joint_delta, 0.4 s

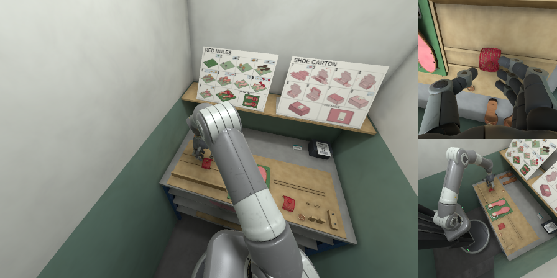R joints -36 53 -9 83 -18 58 -67, 610 274 912, 0 -17 -99, 13 98 -17, 41, tips 0 -34 176, 30 31 178, 0 31 178, -30 31 178. Torso joints 843. Base. Camera 18 169 1712, 67 10 -73, 15 -99 0

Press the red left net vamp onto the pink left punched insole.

R503533505492508470515499t500500500i500500500m500500500r500500500 B500500500
